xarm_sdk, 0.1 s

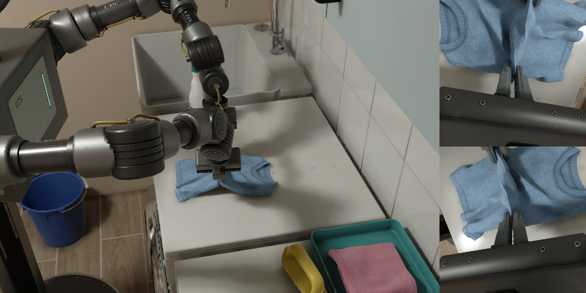R 561 59 64, -5 46 -89, 99 13 1, 5. L 547 166 64, 3 -17 -99, -99 -13 -1, 8. Base. Camera 686 -1033 995, -9 79 -61, 100 9 -3
right.set_servo_cartesian([561.0, 59.3, 64.2, 179.1, -27.7, 97.6])
right.set_gripper_position(35)
left.set_servo_cartesian([546.7, 166.1, 63.9, -179.6, -9.8, -82.6])
left.set_gripper_position(62)
base.move(0.0, 0.0, 0.0)

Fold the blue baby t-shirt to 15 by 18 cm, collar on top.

right.set_servo_cartesian([567.6, 60.3, 88.1, 178.2, -27.8, 98.4])
right.set_gripper_position(15)
left.set_servo_cartesian([554.7, 167.9, 87.8, -178.7, -10.1, -82.8])
left.set_gripper_position(61)
